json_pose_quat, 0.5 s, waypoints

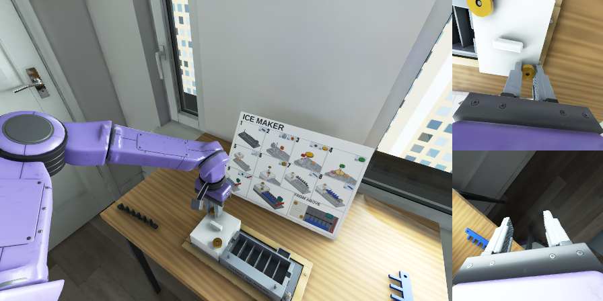R 308 -549 232, 23 -29 -93, -78 -62 0, 56. L 499 203 77, 0 0 -100, 23 97 0, 23. Base. Camera 131 29 641, 73 27 -63, 34 -94 0
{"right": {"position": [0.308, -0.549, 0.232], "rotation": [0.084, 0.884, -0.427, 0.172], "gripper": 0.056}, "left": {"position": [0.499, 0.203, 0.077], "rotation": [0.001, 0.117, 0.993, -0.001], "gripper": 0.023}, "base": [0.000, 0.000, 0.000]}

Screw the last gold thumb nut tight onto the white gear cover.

{"right": {"position": [0.309, -0.549, 0.232], "rotation": [0.080, 0.885, -0.424, 0.173]}, "left": {"rotation": [0.001, -0.387, 0.922, -0.001], "gripper": 0.038}, "base": [0.000, 0.000, -0.001]}
